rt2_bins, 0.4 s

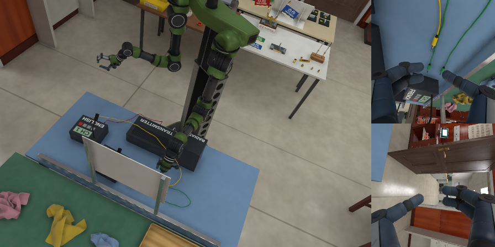R 528 -433 287, 87 -41 -26, 24 -11 96, 32, tips 0 -25 129, 12 24 131, -12 24 131. L 557 417 140, 23 -20 -95, 65 76 -1, 32, tips 0 25 130, 12 -24 131, -12 -24 130. Base. Camera 1063 1008 1631, -45 -43 -78, -81 57 16

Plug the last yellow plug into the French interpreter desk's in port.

0 128 128 128 128 128 128 190 128 128 128 128 128 128 128 128 128 122 137 79 151 158 100 191 128 128 128 128 128 128 128 128 128 128 128 128
